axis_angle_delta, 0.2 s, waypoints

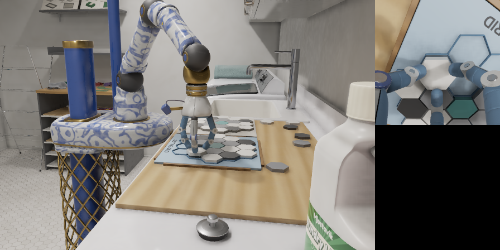R 403 -399 51, 1 0 -100, 0 100 0, 36, tips 0 -25 145, 24 12 146, -24 13 146. Base. Camera 529 -1258 328, -17 96 -24, 98 18 0

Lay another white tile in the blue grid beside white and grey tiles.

position: 0.0 0.0 -0.5; gripper: 2.2; thumb: 0.0 1.7 -0.7; index: -2.5 -1.3 -1.4; middle: 2.6 -1.4 -1.5
base: 0.0 0.0 0.0
